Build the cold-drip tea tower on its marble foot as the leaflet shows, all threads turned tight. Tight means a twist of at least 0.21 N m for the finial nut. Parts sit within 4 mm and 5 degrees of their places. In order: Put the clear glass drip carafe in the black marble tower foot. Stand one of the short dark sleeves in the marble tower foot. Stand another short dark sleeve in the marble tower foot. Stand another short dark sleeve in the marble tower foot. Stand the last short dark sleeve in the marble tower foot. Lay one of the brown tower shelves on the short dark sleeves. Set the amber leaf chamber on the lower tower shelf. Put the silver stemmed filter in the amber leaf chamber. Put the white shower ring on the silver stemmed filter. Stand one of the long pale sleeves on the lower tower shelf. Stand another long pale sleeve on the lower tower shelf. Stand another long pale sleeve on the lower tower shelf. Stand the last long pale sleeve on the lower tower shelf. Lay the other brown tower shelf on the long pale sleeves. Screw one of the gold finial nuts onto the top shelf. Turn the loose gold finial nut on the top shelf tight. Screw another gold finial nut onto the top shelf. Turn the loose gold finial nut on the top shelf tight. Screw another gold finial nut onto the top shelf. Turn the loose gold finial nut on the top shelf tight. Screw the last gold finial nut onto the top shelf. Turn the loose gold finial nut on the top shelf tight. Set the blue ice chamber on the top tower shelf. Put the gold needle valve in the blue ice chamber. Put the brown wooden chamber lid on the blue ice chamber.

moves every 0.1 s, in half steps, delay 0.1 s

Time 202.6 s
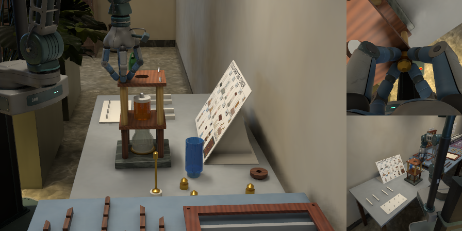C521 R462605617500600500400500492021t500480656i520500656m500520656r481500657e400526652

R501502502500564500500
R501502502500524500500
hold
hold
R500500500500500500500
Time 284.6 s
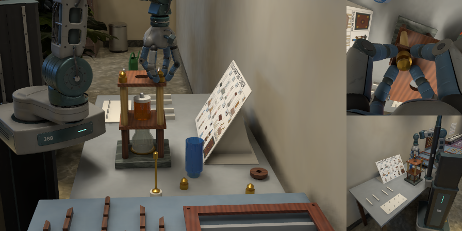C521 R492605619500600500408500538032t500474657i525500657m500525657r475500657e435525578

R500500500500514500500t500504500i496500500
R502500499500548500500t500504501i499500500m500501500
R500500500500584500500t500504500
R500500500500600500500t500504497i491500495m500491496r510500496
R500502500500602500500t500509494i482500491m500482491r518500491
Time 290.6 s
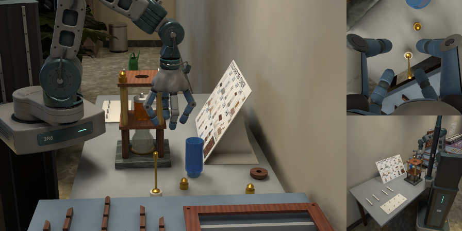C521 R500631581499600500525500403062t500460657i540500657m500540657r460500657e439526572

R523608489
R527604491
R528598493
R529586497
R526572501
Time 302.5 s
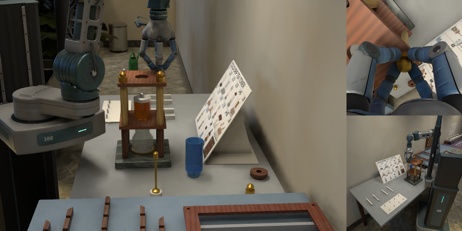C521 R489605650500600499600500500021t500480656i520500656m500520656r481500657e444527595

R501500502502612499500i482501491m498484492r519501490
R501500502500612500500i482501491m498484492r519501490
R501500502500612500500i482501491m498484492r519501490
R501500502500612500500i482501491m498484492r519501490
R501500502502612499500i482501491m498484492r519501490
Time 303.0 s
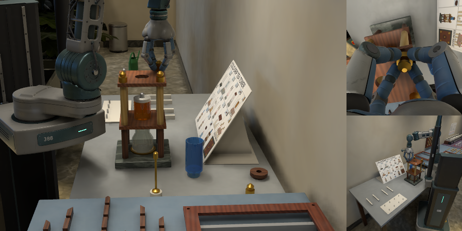C521 R489605650500600500550500414021t500481656i520500657m500520656r481500657e443526596

R501500502502614499500i482501491m498484492r519501490
R500500500500614500500i482501491m498484492r519501490
R500500500500604500500i482501491m498484492r519501490
R500500500500566500500i482501491m498484492r519501490
Ri482501491m498484492r519501490
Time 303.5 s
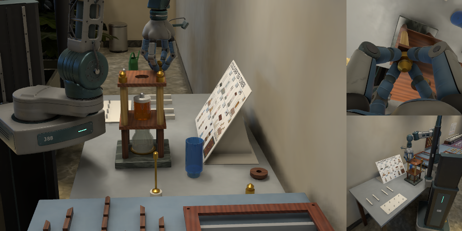C521 R489605650500600500457500410021t500481656i520500657m500520656r481500657e443526596

Ri482501491m498484492r519501490
Ri482501491m498484492r519501490
Rt500507497i486501493m499488494r514501493
R500500500500498500500t500502499i495500498m500496498r505500498
R500502500500494500500t500499500i501500500m500501500r499500500
R500502500500482500500t500497500i503500500m500503500r497500500
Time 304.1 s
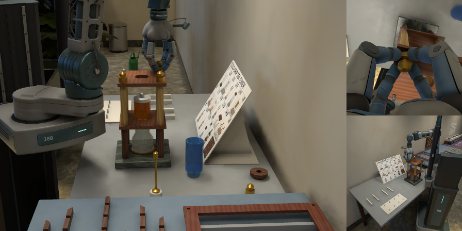C521 R489605650500600500454500411022t500480656i521500657m500521656r480500657e442526597

R500502500500464500500t500495500i505500500m500505500r495500500
R500502500500434500500t500493500i506500500m500507500r492500500
R499500498500406500500i505500500
R499498498500392500500t500497501m500503501
R500498500500390500500t500499501r499500501
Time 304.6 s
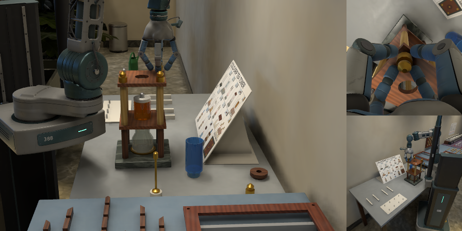C521 R489605650500600500509500400037t500472657i528500657m500528657r472500657e443526596

R500500500500390500500
R500500500500390500500
R500500500500390500500
R500500500500390500500
R500500500500390500500
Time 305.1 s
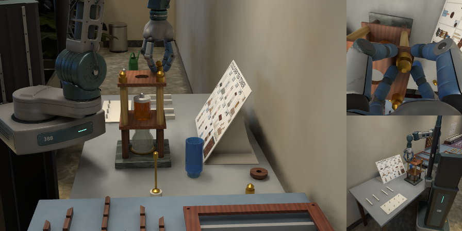C521 R490605650500600500593500464038t500472658i528500657m500529658r471500658e443526596

R500500500500392500500
R500500500500392500500
R500500500500390500500
R500500500500390500500
R499500498500390500500
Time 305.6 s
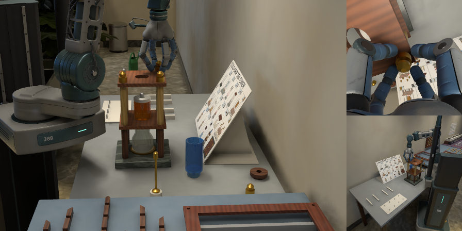C521 R490605650500600500585500552038t500472658i528500657m500529658r471500658e444526595

R499500498500390500500
R500500500500390500500
R500500500500390500500
R500500500500392500500
R500498500500392500500
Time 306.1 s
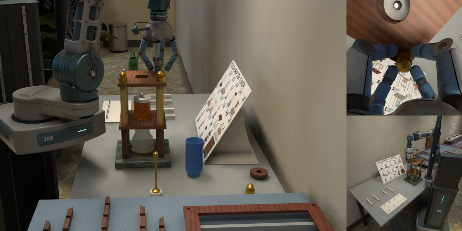C521 R490605650500600500491499600038t500472658i528500657m500529658r471500658e444527595

R498500501499390498500
R498500501499390498500
R500500500500390500500
R500498500500390500500
R500500500500390500500
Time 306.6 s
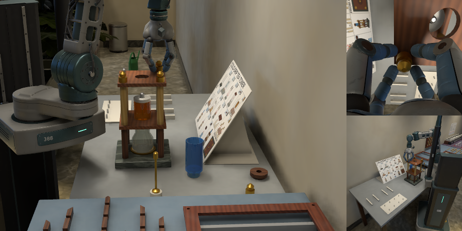C521 R490605650500600500415500553038t500472658i528500657m500529658r471500658e444527595

R499500498500390500500
R500500500500390500500
R500500500500390500500
R500500500500398500500
R499500498502436499500
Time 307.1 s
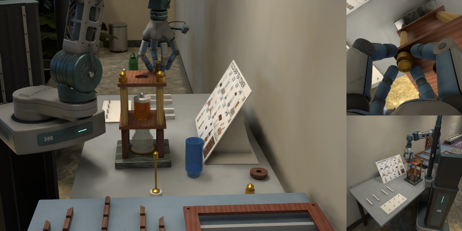C521 R489605650500600500410499456038t500472658i528500657m500529658r471500658e445527595

hold
R500498500
R501498502500500500500
R500500500
hold
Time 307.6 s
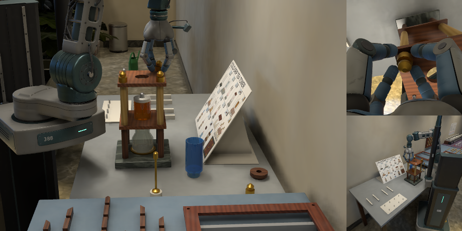C521 R490605650500600500420500440038t500472658i528500657m500529658r471500658e444527594

Rt500505500i495500501m500495500r506500500
R500500500500504500500i491500501
R500500500500508500500t500505500i496500500m500495500r506500499
R500500500500508500500t500505500i494500500m500495500r506500500
R500500500500514500500t500505500i499500500m500495500r504500500
R500500500500550500500t500503499i494500498m500496498r505500498
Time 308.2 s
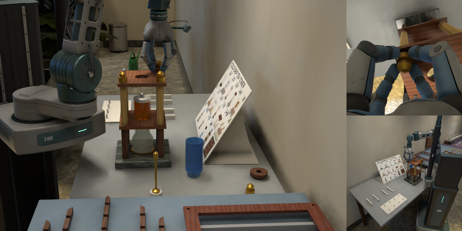C521 R489605650500600500418500443027t500477658i523500658m500523658r477500658e444527594

R500500500500590500500t500506497i487500494m500490495r512500494
R500500500500608500500t500509494i482500490m500484491r517500490
R500500500500612500500t500510494i481500490m500483491r518500490
R498498501500612500500t500510494i480500490m500483491r518500490
R498498501500612500500m500483491
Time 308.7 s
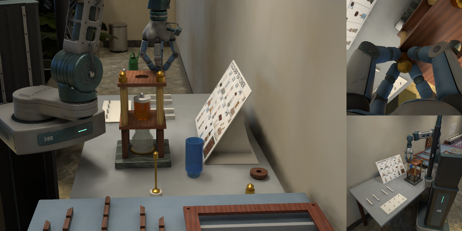C521 R490605650500600500401500515023t500480656i521500657m500521657r480500657e444527595

R500498500500612500500r518500490
R500498500500612500500
R498498501500612500500
R498498501500612500500
R500498500500612500500
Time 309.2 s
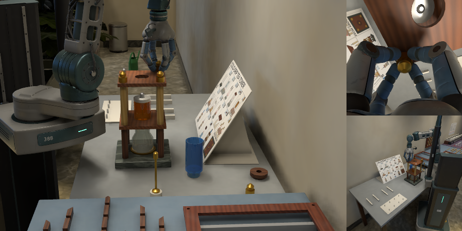C521 R490605650500600500463500593023t500479656i521500657m500521657r480500657e444527595

R500498500500612500500e503504498
R498498501500612500500
R500498500500612500500
R500498500501612502500
R500498500500612500500
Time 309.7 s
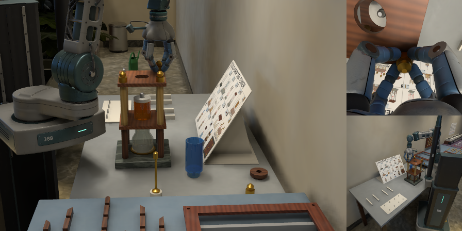C521 R489606649500600500561500579023t500479656i521500657m500521656r480500657e444527595

R500498500500612500500
R500498500500612500500
R500496500500612500500
R500498500500612500500
R500498500500612500500
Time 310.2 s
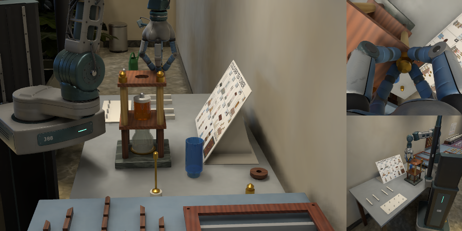C521 R489606650500600500597500478023t500479656i521500657m500521656r479500657e444526595

R500496500500612500500
R500498500500612500500
R500498500500612500500
R500498500500612500500
R500498500500612500500
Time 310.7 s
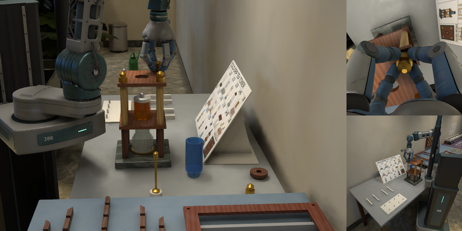C521 R489606650500600500540500408023t500479656i521500657m500521656r479500657e443526596

R500498500500612500500
R500498500500604500500
R500498500500566500500t500509496i480500489r519500490
R500498500500524500500
hold
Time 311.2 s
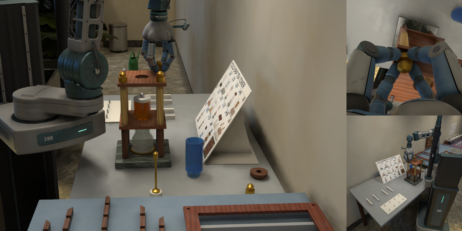C521 R489606650500600500453500412023t500479656i521500657m500521657r479500657e443526597

hold
hold
R500496500
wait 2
Rt500505498i489500495m500491496r510500495
R500496500500494500500t500499500i501500500m500499500r499500500
R500494500500480500500t500498500i502500500m500502500r498500500
R500494500500464500500t500496500i504500500m500504500r496500500
